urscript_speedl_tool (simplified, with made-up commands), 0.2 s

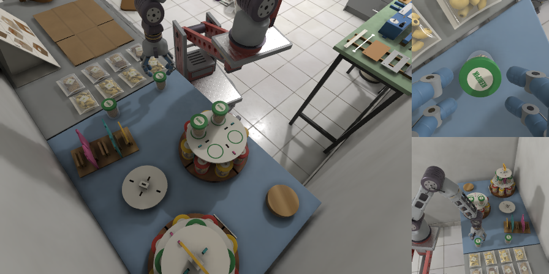R -152 656 685, 0 100 -1, 98 1 19, 54, tips 19 -35 146, 18 35 146, -18 35 146, -18 -35 146. Base. Camera 1543, 6 87 49, 100 -7 0

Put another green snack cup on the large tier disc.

speedl(in_tool([-0.003, -0.002, 0.063, 0.00, 0.00, 0.00]), a=5)
rq_move(145)
set_thumb([0.000, 0.000, 0.000])
set_index([0.000, 0.000, 0.000])
set_middle([0.000, 0.000, 0.000])
set_ring([0.000, 0.000, 0.000])
set_base([0.000, 0.000, 0.00])
